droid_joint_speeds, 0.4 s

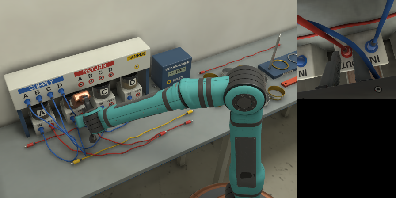R joints -56 6 115 -68 40 97, 573 522 49, 79 10 -60, -13 99 0, 21. Camera -466 633 1056, 69 -27 -67, -36 -93 1

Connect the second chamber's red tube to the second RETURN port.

[-0.09, -0.17, -0.12, 0.29, 0.20, -0.34, 0.81]
